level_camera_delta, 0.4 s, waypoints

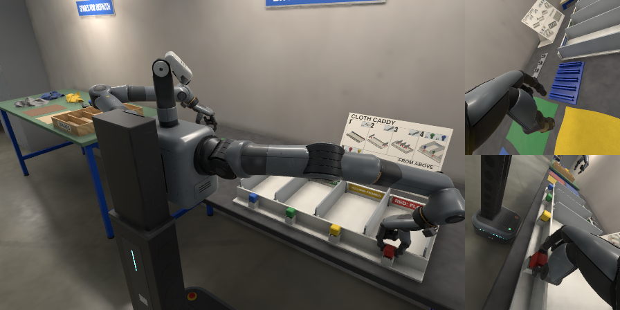R 452 667 714, -5 100 -4, -63 0 78, 12, tips 18 25 123, 25 63 125, 6 45 64, -14 43 57. L -145 524 1429, 0 100 0, -99 0 -12, 31, tips 17 -14 123, 26 -79 125, 6 -44 75, -13 -40 67. Base. Camera 728, -2 43 90, 100 4 0

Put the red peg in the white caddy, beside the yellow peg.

R500505500500500500488t504518495i498482493m500500500r500500500 L500500500500500500499t500500500m500500500r500500499 B500500500
